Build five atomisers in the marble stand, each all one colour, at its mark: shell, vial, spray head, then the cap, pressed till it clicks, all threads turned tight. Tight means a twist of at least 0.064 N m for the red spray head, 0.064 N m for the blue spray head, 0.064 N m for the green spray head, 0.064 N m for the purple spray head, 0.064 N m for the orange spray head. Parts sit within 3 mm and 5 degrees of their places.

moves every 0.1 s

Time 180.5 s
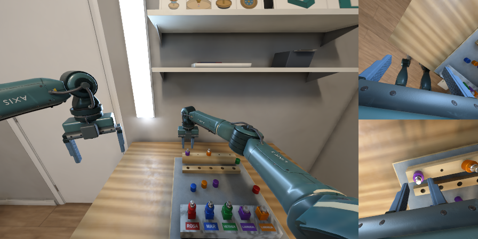C524 R515610395500600500600500498040e554556332 L440566327500600501592500540109e398523265

R501513500
R500520500
R499523501
R500519500
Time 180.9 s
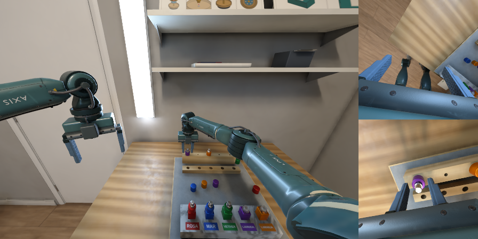C524 R515619395500600500600500498040e554560331 L440566327500600501592500540109e398523265

R501511500
R500505500
hold
hold
R500500500
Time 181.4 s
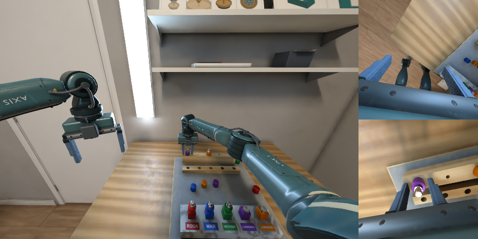C524 R515621395500600500600500498040e553561331 L440566327500600501592500540109e398523265

R500500500500500500481
hold
hold
R500500500
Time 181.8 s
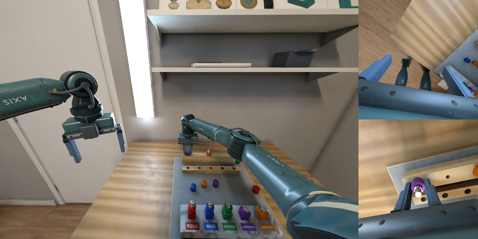C524 R515621395500600500600500498028e553561331 L440566327500600501592500540109e398523265

R500498500
R500488500
R500477500
R500467500
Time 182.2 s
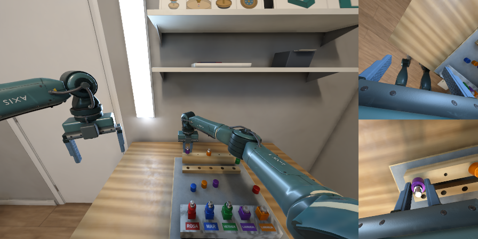C524 R515616395500600500600500498027e554559331 L440566327500600501592500540109e398523265

R502462498
R509469484
R518481469
R525490461
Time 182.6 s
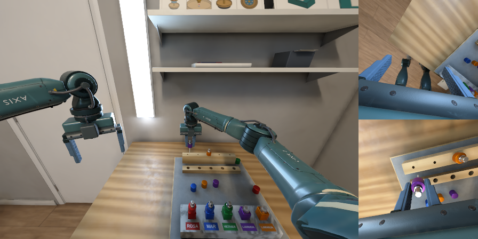C524 R519602388500600501600500498027e566554330 L440566327500600501592500540109e398523265

R526494457
R526496455
R526498455
R526499455
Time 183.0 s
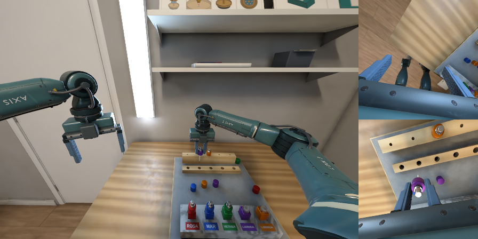C524 R530600369500600501600500498027e588555322 L440566327500600501592500540109e398523265

R527500455
R527499455
R526499455
R526500456
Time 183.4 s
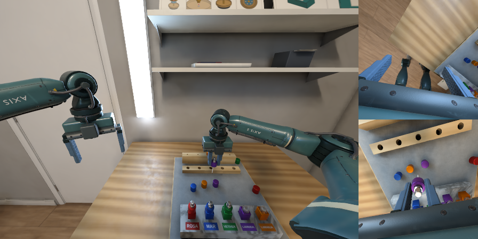C524 R541599349500600501600500498027e604553310 L440566327500600501592500540109e398523265

R526501456
R526501455
R526500456
R525500458
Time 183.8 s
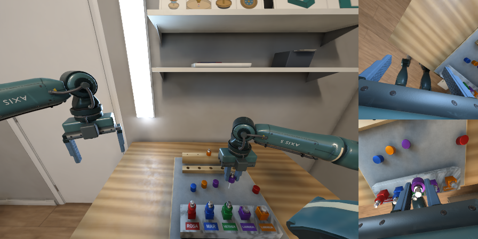C524 R553599330500600501600500498027e618549293 L440566327500600501592500540109e398523265

R522500462
R516500471
R512500480
R506500490
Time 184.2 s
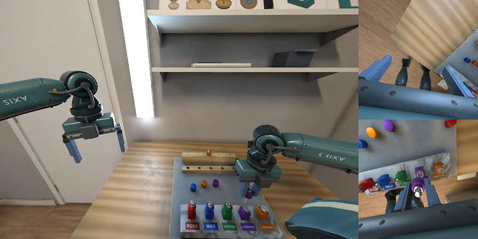C524 R560599316500600501600500498027e624544278 L440566327500600501592500540109e398523265

R502500497
hold
hold
R500504500
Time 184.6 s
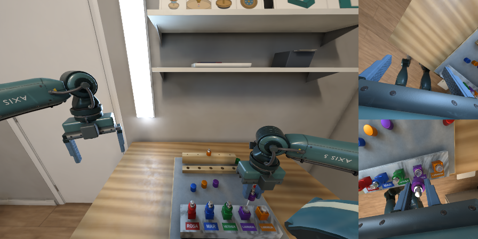C524 R561599316501600501600500498027e625544277 L440566327500600501592500540109e398523265

R500509500
R500515501
R500520500
R500523500
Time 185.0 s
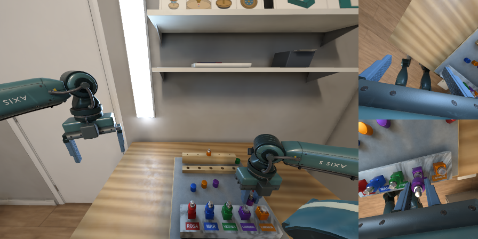C524 R561607316501600501600499498027e625544277 L440566327500600501592500540109e398523265

R500522500
R500518500
R500513500
R500509500
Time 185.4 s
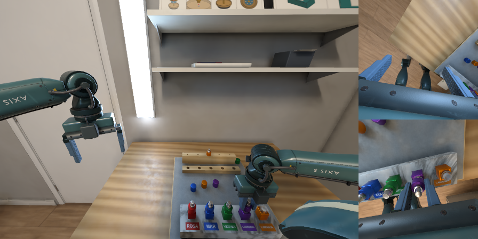C524 R561614316501600501600499498027e624544279 L440566327500600501592500540109e398523265

R500506500
R500505500
R500504500
hold
hold
